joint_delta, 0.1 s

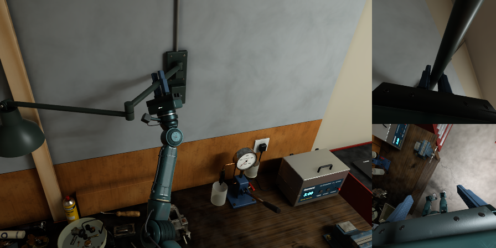R joints 161 40 -112 80 -48 108 47, 376 -232 1437, 28 10 -95, -7 -99 -12, 110. L joints 90 64 -38 62 117 25 149, 487 672 1608, 38 47 79, 3 -86 50, 17. Torso joints 449. Camera -262 216 2009, 75 35 -56, 45 -89 4

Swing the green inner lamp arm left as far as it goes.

R499499500499500500499500 L502495501495500499504495
